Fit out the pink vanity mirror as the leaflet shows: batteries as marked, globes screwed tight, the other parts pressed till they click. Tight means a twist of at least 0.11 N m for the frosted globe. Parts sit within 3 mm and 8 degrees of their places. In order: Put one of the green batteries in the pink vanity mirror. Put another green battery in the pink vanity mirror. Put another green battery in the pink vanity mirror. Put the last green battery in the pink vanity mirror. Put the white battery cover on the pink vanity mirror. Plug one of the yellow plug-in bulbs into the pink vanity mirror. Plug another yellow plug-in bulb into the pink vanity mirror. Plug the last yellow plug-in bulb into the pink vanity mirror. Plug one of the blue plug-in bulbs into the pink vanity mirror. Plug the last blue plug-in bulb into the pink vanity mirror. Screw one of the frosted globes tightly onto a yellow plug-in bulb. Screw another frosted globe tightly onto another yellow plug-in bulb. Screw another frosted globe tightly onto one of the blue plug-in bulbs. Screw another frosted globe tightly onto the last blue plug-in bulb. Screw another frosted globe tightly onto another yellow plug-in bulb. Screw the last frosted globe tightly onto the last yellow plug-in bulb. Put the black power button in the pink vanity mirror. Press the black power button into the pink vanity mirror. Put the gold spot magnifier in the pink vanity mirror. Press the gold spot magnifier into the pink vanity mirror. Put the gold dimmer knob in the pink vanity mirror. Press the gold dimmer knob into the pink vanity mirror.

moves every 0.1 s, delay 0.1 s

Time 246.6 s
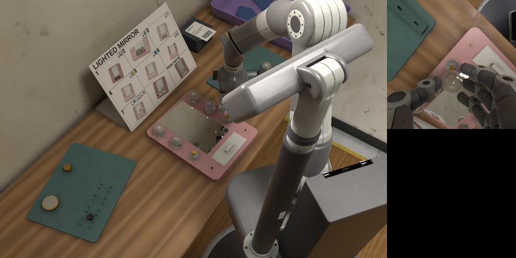C555 R534787481500600500500500400036t500471675i530523677m500530678r470523677e568647421

R500500500500500500500t500505499m500491498
R500503500t500508498i500499499m500490497r500498499
R500507499m500490498
R500514499500500499500i500498500
R500519500i500499500
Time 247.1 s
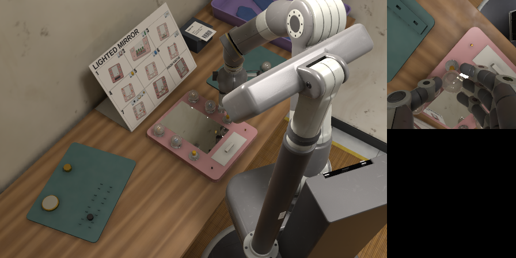C555 R534789480500600500500500400035t500471675i530523676m500530678r470522677e567647422

R500521500m500489497
R500518500501501500500
R500515499
R500512499
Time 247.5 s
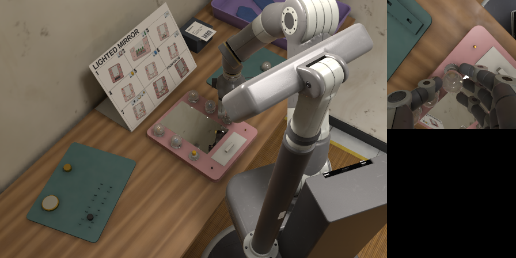C555 R534797481501600500499500400035t500472675i530522677m500530679r470521677e566651428

R500510500
R500508500
R501506500
R501503500
